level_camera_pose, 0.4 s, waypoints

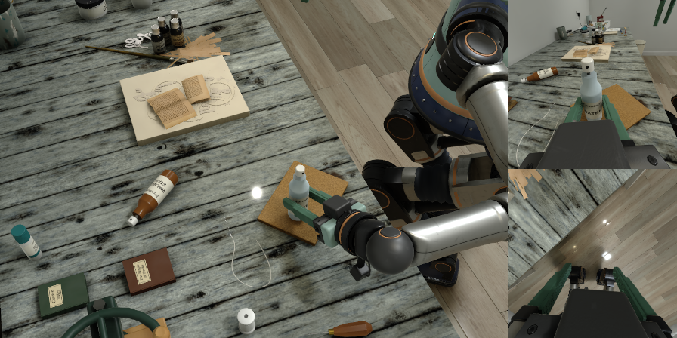R 123 762 1156, 0 100 0, 43 0 90, 80. L 62 803 563, -52 44 73, 82 1 58, 35. Camera 1633, -2 79 62, 100 2 0
R531691539500600500543500590080 L516701391448544573582501558035

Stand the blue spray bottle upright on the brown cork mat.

L516703391448544573582501558030
